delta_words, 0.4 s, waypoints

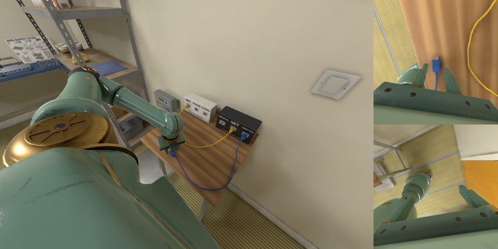R 419 194 -231, 0 100 0, 65 0 -76, 110. L -73 508 342, -7 99 15, 92 0 39, 39. Base. Head 49 45. Camera 554, 0 70 71, 100 0 0

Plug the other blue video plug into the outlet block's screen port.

R right 0 L right 1 down 28 away 1 tipaway 0 B500500500
